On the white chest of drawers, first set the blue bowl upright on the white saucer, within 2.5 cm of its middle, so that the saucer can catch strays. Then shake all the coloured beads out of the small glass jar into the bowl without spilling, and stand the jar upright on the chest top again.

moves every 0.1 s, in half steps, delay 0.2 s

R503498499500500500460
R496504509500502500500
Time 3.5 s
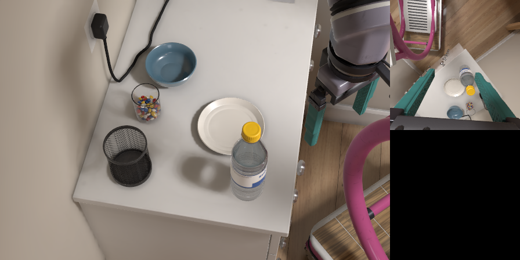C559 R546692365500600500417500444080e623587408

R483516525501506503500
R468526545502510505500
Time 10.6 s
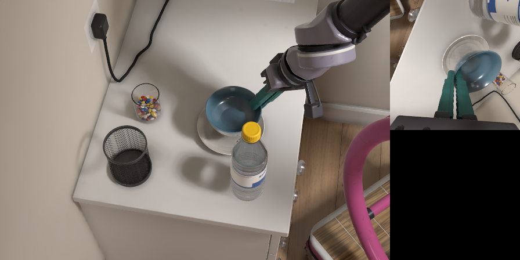C559 R523753414461591514411467469004e594610395

R503516499
R503514499
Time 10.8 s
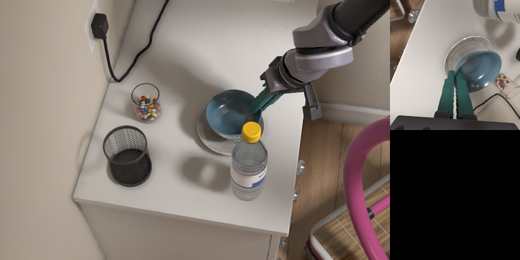C559 R523756415462592512410467470004e591612397

hold
R500500500
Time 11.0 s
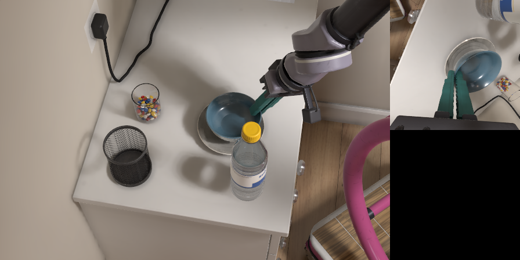C559 R523759415462592512410467470004e590613396

hold
R503498499
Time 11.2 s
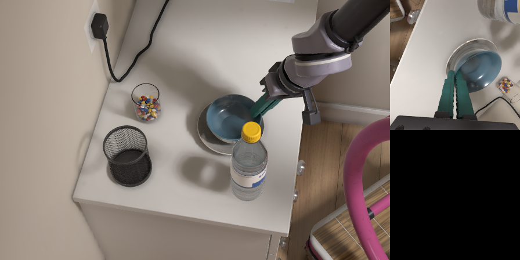C559 R523760414462592512410467470004e589614396

R503498499500500500514
hold
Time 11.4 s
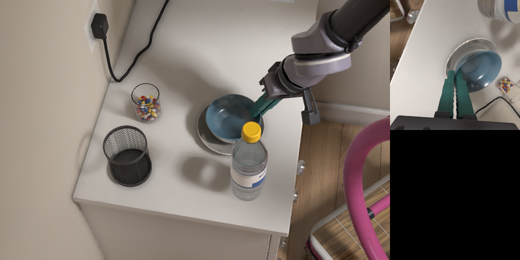C559 R523760415462592512410467470004e589614396

hold
hold
hold
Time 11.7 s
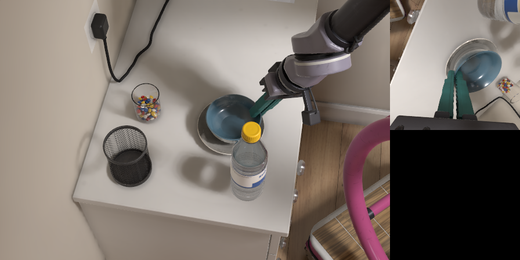C559 R523760415462592512410467470004e589614396

hold
R503496499
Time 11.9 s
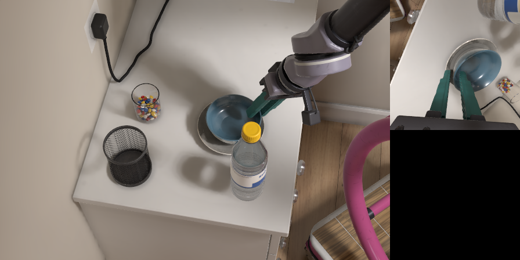C559 R523760415462592512410467470018e589614396

R510480497
R515462495498500499500
R513452495488506502500
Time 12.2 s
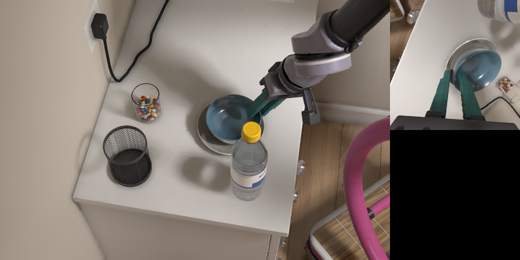C559 R523760414462592512410467470018e589614396

R508454497479514504540
R497458501474518506540
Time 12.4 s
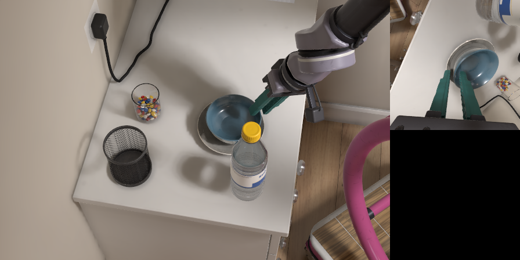C559 R525756414462592512410467470018e592611397

R485462505471518508540
R477470510469518507540
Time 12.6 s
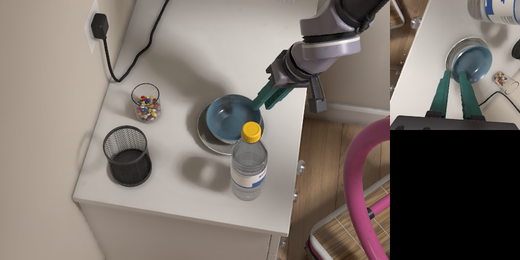C559 R525751414461592506410464477018e594606404

R474476511469518507540
R472482510469520507534
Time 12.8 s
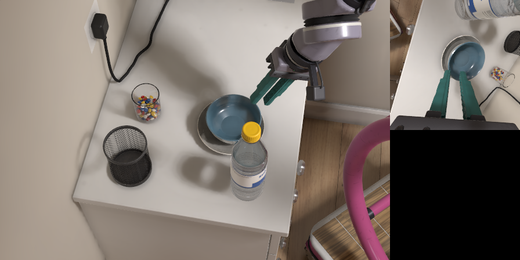C559 R524747414459591500410459488018e595603415

R470486509469518507500
R469488511469518507500
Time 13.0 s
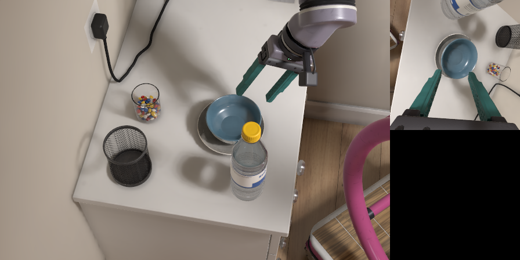C559 R521745415457590492410456499058e594602427

R469490511469518507500e490522598
R472492510469518507500e492528592
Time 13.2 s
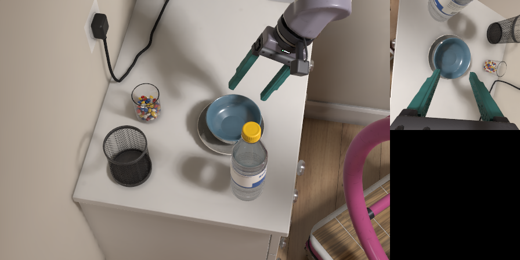C559 R517743416454587485412455511059e593603438

R472494510468520509500e494534595
R472494510468520509500e494538595
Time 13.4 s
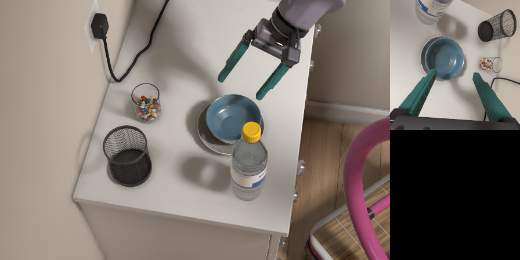C559 R514742418450584479414454522072e592605448

R470496509468518509500
R470496509469518507500
